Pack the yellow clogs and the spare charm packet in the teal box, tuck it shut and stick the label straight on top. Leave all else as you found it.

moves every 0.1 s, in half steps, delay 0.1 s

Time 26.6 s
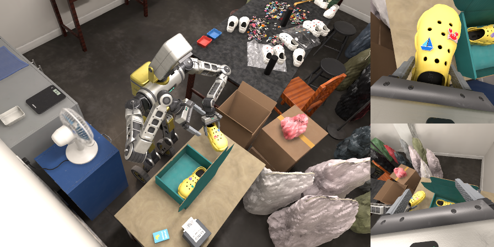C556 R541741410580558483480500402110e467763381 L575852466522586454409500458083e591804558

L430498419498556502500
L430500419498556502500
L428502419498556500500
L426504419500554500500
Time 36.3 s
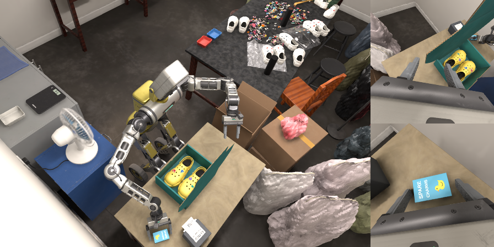C556 R500893315519577439405500470110e430831385 L595812436506572431400500492063e597808537

R500500500500500500497
hold
R500500500500500500497
hold
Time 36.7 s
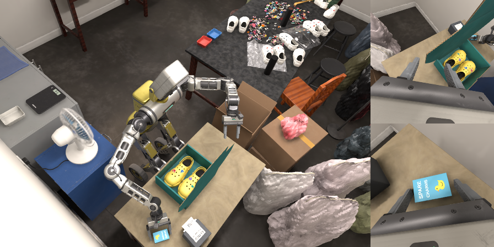C556 R500893315519577439405500470104e430831385 L595812436506572431400500492063e597808537

R500500500500500500497
hold
R500500500500500500497
hold
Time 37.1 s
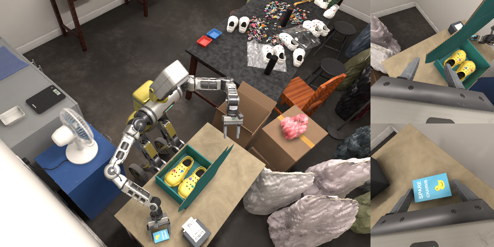C556 R500893315519577439405500470095e430831385 L595812436506572431400500492063e597808537

R500500500500500500497
hold
R500500500500500500497
hold
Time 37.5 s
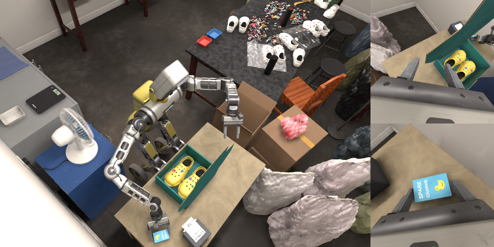C556 R500893315519577439405500470092e430831385 L595812436506572431400500492063e597808537

R500500500500500500497
hold
R500500500500500500497
hold
R500500500500500500497
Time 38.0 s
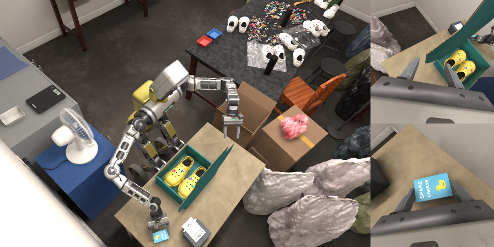C556 R500893315519577439405500470084e430831385 L595812436506572431400500492063e597808537

hold
hold
R500500500500500500497
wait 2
R497474514500498500500
R493446526500492500500
R490436536500476500500
R492440542500458500500
